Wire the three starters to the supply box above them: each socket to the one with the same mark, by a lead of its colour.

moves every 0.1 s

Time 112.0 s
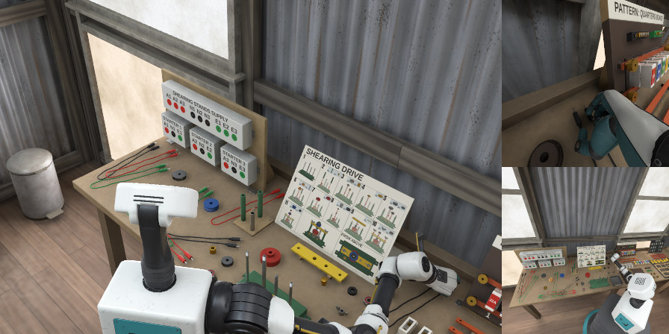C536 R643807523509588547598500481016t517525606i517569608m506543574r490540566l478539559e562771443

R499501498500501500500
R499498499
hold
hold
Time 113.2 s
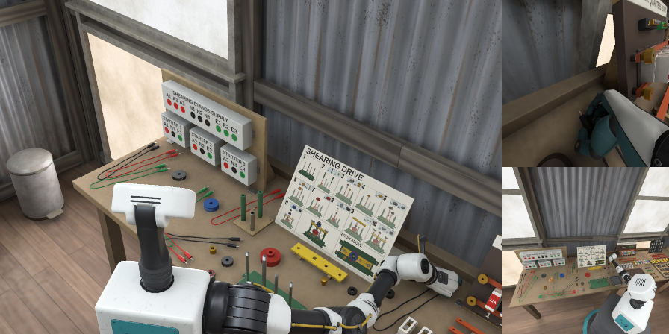C536 R648813528514587547597498476015t517525606i517568608m506543574r490540565l478539559e557771458

hold
R498509500
Rt500502500i500495500
Ri500495500
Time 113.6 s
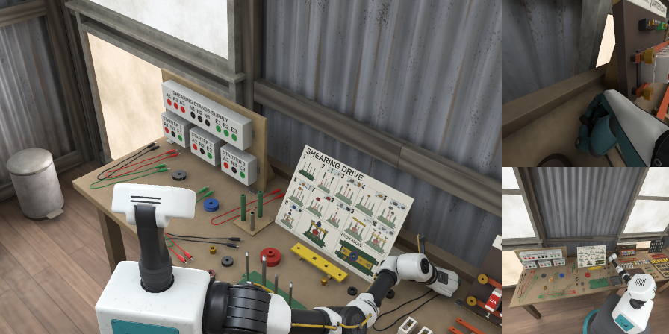C536 R648813528514588546597498475008t518530607i518563608m506543573r490540565l478539559e557771458

Rt499502500i500495500
Rt500503500i501494500
Rt500500499
Ri500498499
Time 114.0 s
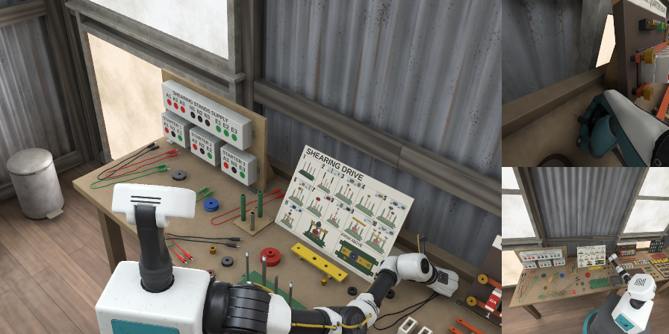C536 R648813528514588546597498475004t517531606i519558609m506543573r490540565l478539559e557771458

Rt500503498i500497497m500501500r500501500l501501499
Rt501509497i501493495m500500498r500500497l501501497
Rt501511496i502491495m500500497r500500497
R497509500m501500497r500500497l501500497
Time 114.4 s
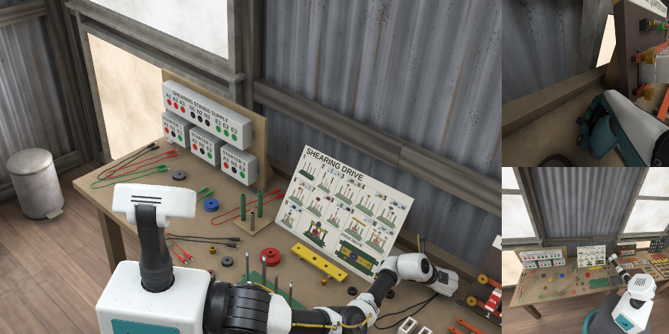C536 R648813528514587546597498475002t518533606i519557607m506543570r490540562l479540557e557771458

Rt501510495i501491496m501500497r500500497
Rm501500497l500500498
Rt501510495m500500497r500500497l500500498
Rm500500497l500500498
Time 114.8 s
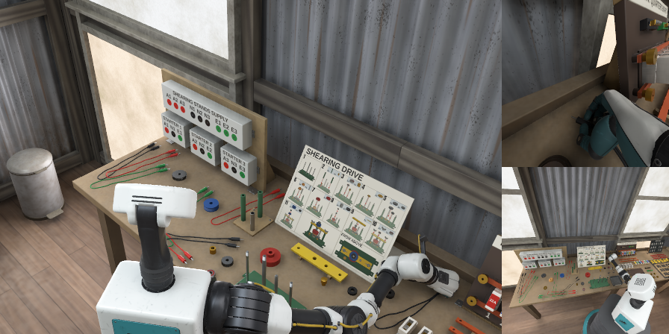C536 R649813528514587547597498476002t518534607i519557608m506544568r490540559l479540554e557771458

hold
Rm500500497r500501498l500501498
hold
Rm500500497
